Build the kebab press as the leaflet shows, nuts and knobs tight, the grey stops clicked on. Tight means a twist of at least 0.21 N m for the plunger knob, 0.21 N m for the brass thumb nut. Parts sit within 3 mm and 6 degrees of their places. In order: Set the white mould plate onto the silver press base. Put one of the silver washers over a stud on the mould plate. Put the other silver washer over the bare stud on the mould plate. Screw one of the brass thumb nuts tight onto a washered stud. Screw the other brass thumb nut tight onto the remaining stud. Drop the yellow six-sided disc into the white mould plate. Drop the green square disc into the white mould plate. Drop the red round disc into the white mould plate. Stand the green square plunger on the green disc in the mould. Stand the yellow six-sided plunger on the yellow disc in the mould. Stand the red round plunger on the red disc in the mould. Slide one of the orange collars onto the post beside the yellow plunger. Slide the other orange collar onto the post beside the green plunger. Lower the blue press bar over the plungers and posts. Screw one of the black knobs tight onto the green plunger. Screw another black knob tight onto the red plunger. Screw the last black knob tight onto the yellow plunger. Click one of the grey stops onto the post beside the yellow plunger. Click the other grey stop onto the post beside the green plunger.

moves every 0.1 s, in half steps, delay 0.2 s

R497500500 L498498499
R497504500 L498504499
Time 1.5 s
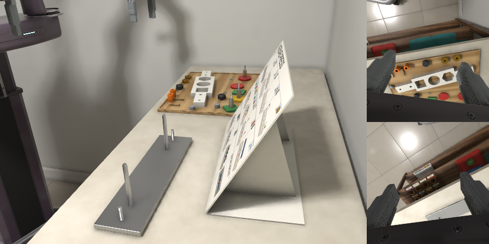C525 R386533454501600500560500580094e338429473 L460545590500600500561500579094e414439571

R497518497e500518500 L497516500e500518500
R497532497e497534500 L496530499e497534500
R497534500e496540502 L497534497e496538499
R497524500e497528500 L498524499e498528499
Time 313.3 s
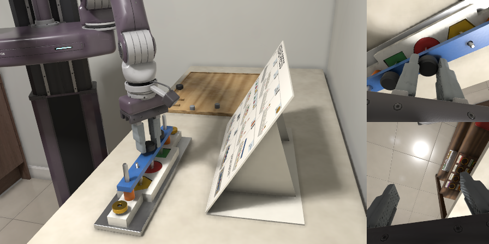C525 R378540435500600500598500522094e352441484 L475594419500600500420500440029e461479455

hold
hold
L499496502498492499500
L499496502498454499500
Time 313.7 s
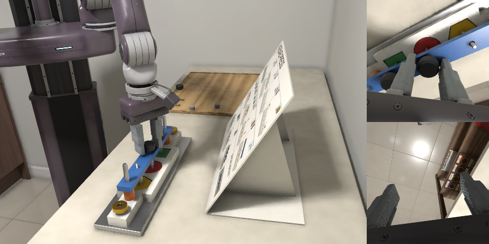C525 R378540434500600500598500522094e352441484 L475595419500600501420500440037e461480455

L499498502501414498500
L499498502501392498500
L499498502500386500500
L499498502500386500500
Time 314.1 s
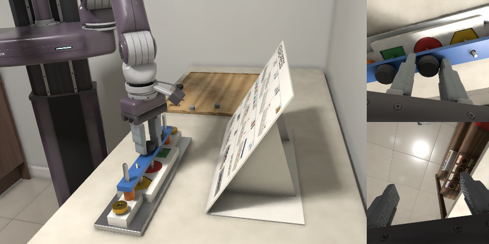C525 R378540435500600499598500522094e352441484 L475595419500600501442500418037e461480455

L499498502500388500500
L499498502500388500500
L499496502501386498500
L499498502501386498500
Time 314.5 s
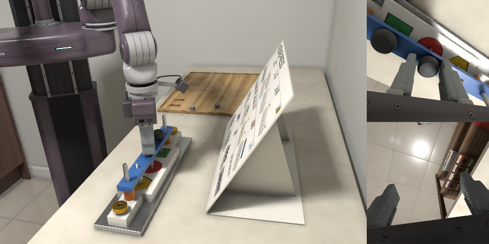C525 R378540435500600500598500522094e352441484 L475595419499600500521501402037e461480455

L499498502500388500500
L499498502500388500500
L499496502500388500500
L499498502501386498500
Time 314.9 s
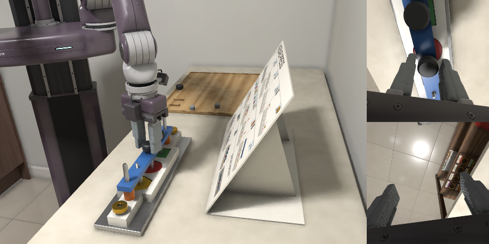C525 R378540435500600500598500522094e352441484 L475595419499600500586501449037e461479455

L499498502501386498500
L499498502500386500500
L499498502498388499500
L500498503498388499500
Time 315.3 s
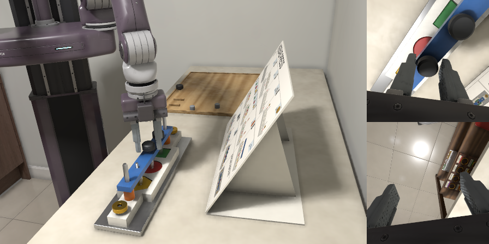C525 R378540435500600500598500522094e352441484 L475594419500600500596500528037e461479455

L499496502500388500500
L499496502500386500500
L499498502500386500500
L499498502500386500500
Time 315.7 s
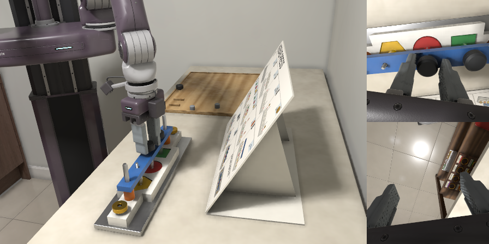C525 R378540435500600500598500522094e352441484 L475594419500600499545500589037e461479456

L500498503500388500500
L500498503501388498500
L499498502501386498500
L499496502498386499500
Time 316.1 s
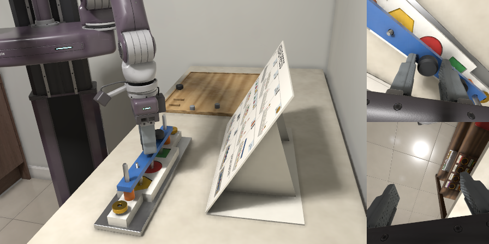C525 R378540435500600500598500522094e352441484 L475594419500600500465500594037e461479455

L499496502498388499500
L499498502500388500500
L499498502500394500463
L500498503501432498500
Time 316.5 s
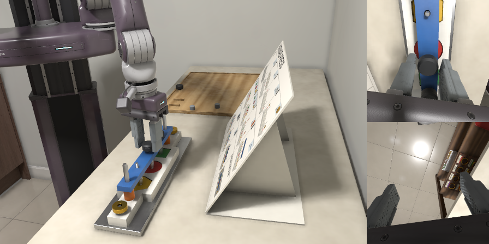C525 R378540435500600500598500522094e352441484 L475594419500600500408500538037e461479456

L499498502501474498500
L499498502
L499498502498508499500
L499500502500546500500
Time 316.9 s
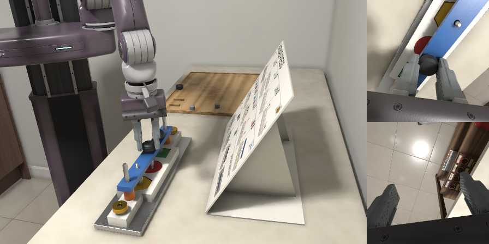C525 R378540435500600500598500522094e352441484 L475594419500600501401500488029e461479455

L499504502500588500500
L499504502499608502500
L500504503499614502500
L500504503500614500500
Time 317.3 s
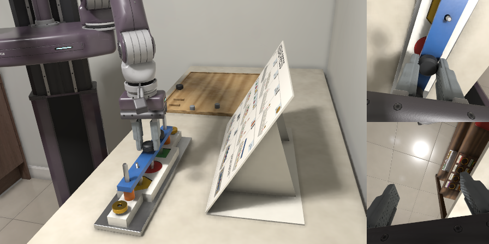C525 R378540435500600499598500522094e352441484 L475594419501600501402501520029e461479455

L499504502500614500500
L499504502500614500500
L499504502502614501500
L499504504502614501500
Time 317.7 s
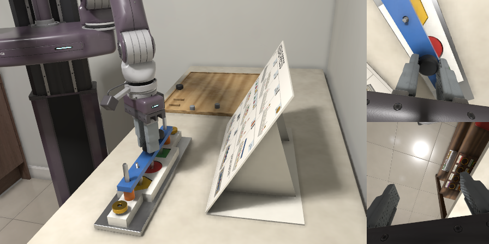C525 R378540435500600500598500522094e352441484 L475594419501600500447501585029e461479455

L499504504499614502500
L499504504499614502500
L497504503502614501500
L497504503502614501500
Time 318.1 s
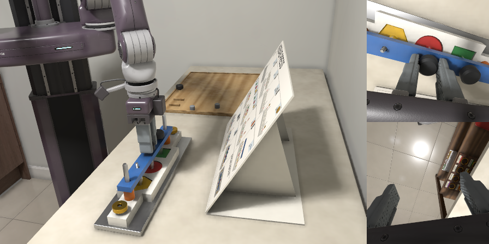C525 R378540435500600500598500522094e352441484 L476594419501600499527501596029e461479456

L497504503500614500500
L499504504500614500500
L499504504502614501500
L499504504502612501500
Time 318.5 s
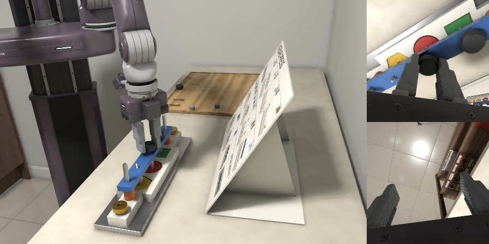C525 R378540435500600500598500522094e352441484 L476594418500600499589501546029e461479456

L499504504500612500500
L499504504500614500500
L499504504500614500500
L499504504500614500500
